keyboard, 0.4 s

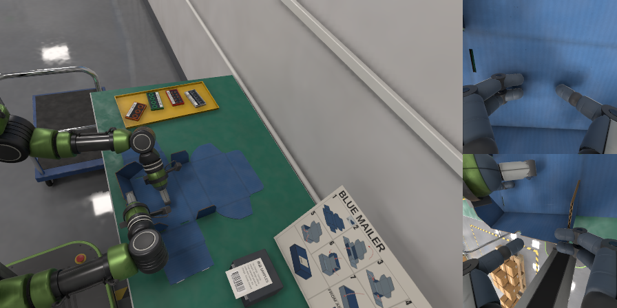R -148 817 400, -17 86 47, 44 50 -75, 45, tips 0 -32 130, 12 29 130, -12 31 131. L -98 909 540, 13 99 6, 46 -1 -89, 45, tips 0 31 129, 12 -31 131, -12 -31 130. Base. Camera 913, 12 76 63, 99 -16 0

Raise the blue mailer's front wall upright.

R> d33 f9 w17 z2 index 0 2 1 L> d2 r47 w9 k1 j2 z2 middle 0 0 1
